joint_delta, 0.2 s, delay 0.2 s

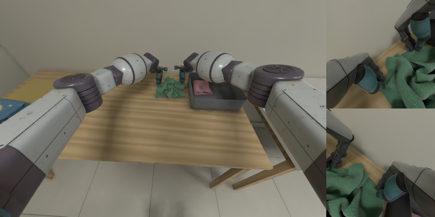R joints 106 20 -99 47 67 -41 41, 1030 -153 803, 1 1 -100, 100 2 1, 0, tips 21 44 154, 30 65 155, 6 64 155. L joints 101 13 -86 45 62 -46 29, 1018 33 803, -1 0 -100, -98 21 1, 1, tips 21 -43 154, 30 -63 155, 6 -65 156. Torso joints 442. Base. Head 0 49. Camera 211 0 1395, 66 0 -75, 0 -100 0

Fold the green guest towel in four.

R499501500503498500503500t502520494i499486495m501491497 L498502500503498501503499t504469488i498521491m501511494 B500500500
